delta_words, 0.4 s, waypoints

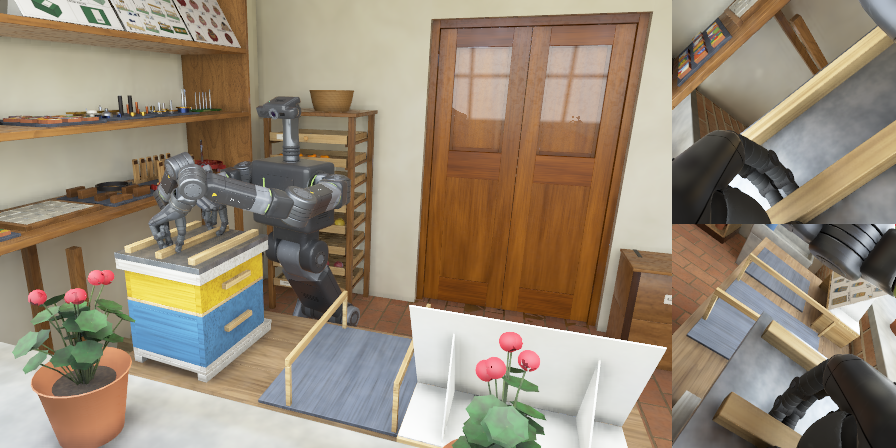R -365 430 1420, 1 100 1, 90 -1 -43, 15, tips 15 30 124, 23 59 126, 8 60 125, -10 43 56, -22 42 51. L -443 430 1257, 2 100 1, 90 -1 -43, 15, tips 15 -31 124, 24 -61 125, 5 -61 125, -10 -43 56, -22 -42 51. Base. Camera 785, 0 27 96, 100 -1 0

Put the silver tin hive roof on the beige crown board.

R left 1 down 8 near 1 tipaway 0 close 15t506550470i495470484m496477487r500500500l500500500 L right 1 down 9 close 15t507453471i495528486m500524487r500500500l500500500 B500500500
